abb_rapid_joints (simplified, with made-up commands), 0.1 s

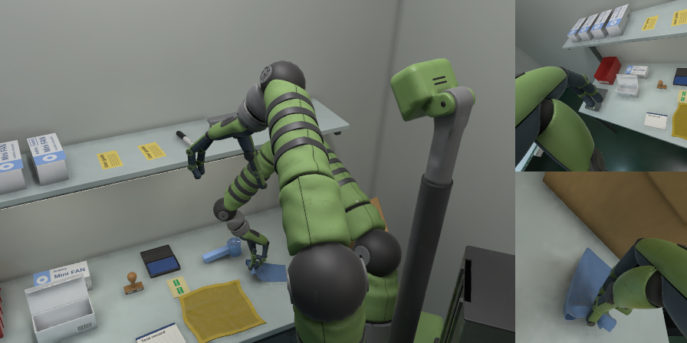R joints 35 49 12 98 -49 69 165, 471 -468 46, -2 18 -98, -90 -44 -6, 0, tips 16 31 146, 16 47 143, 6 37 68. L joints -61 4 4 90 -42 86 61, 361 -13 708, 0 0 -100, -100 0 0, 118, tips 15 27 141, 23 -110 144, 6 -110 144. Torso joints 533. Camera 14 813 1283, 28 -80 -53, -94 -34 1
T_ROB_R: MoveAbsJ [34.8,49.4,12.0,97.9,-49.3,69.5,164.9], v10, fine, tool0;
T_ROB_R: g_MoveTo 0.0;
T_ROB_R: Set_thumb [15.9,30.7,146.4];
T_ROB_R: Set_index [15.6,47.2,142.7];
T_ROB_R: Set_middle [6.2,36.8,68.2];
T_ROB_L: MoveAbsJ [-60.7,4.0,3.8,89.9,-41.8,86.4,60.5], v10, fine, tool0;
T_ROB_L: g_MoveTo 118.1;
T_ROB_L: Set_thumb [15.1,27.5,140.9];
T_ROB_L: Set_index [23.2,-110.2,143.8];
T_ROB_L: Set_middle [6.1,-110.3,143.7];
Set_torso [533.1];

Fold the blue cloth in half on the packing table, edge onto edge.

T_ROB_R: MoveAbsJ [34.8,49.1,12.1,98.1,-49.1,69.7,164.7], v30, fine, tool0;
T_ROB_R: Set_thumb [15.1,33.8,146.5];
T_ROB_R: Set_index [15.9,45.1,142.4];
T_ROB_R: Set_middle [7.2,34.8,69.2];
